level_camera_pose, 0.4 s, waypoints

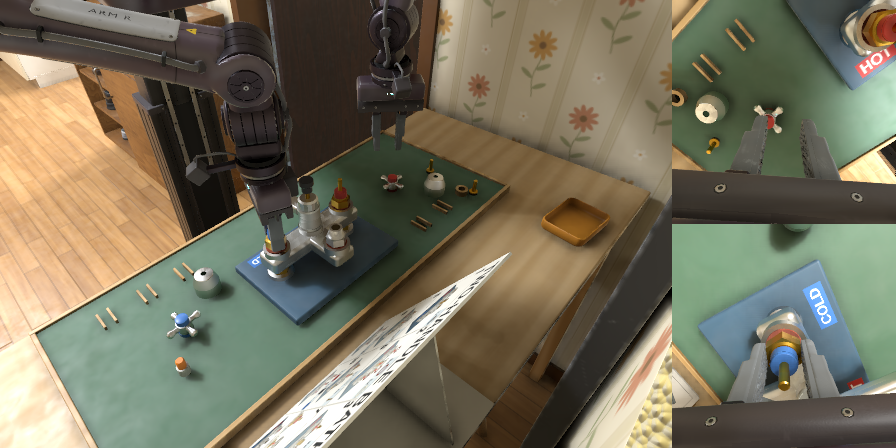R -116 468 507, 0 100 0, -38 0 93, 29. L 81 421 702, 0 100 0, -100 0 0, 28. Base. Camera 580, -2 66 75, 100 4 0
R471617377500600500462500593029 L520605426500600500400500500028 B500500500

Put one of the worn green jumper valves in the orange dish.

R471616377500600500434500575001
